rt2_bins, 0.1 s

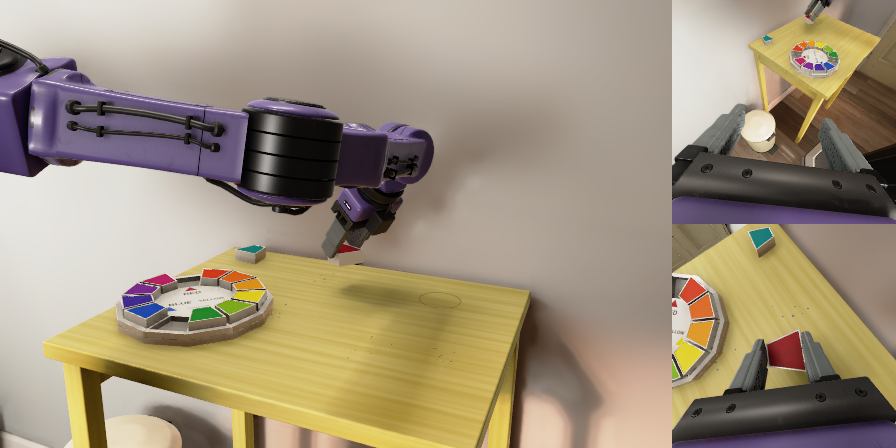R 367 -666 86, 53 28 -80, 48 -88 1, 44. L 447 36 250, 4 -83 -56, -100 1 -10, 94. Camera -555 -445 382, 94 -21 -27, -22 -98 0

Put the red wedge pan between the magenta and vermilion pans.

0 132 151 128 128 128 155 148 128 128 128 128 128 128 0
